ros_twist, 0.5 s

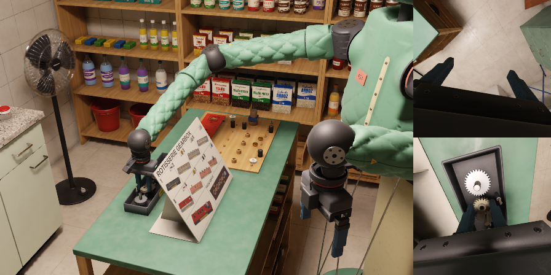R 905 -279 65, 0 -1 -100, 80 -60 0, 30. L 694 582 485, 0 0 -100, 0 100 0, 110. Base. Camera 1138 1199 1135, -27 -82 -50, -94 33 -3

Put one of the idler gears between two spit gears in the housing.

right_twist: {linear: {x: -0.002, y: -0.001, z: -0.031}, angular: {x: 0.00, y: 0.00, z: 0.00}}
right_gripper: {position: 0.000}
left_twist: {linear: {x: -0.001, y: -0.001, z: 0.001}, angular: {x: 0.00, y: 0.00, z: 0.00}}
left_gripper: {position: 0.110}
cmd_vel: {linear: {x: 0.000, y: 0.000}, angular: {z: 0.000}}
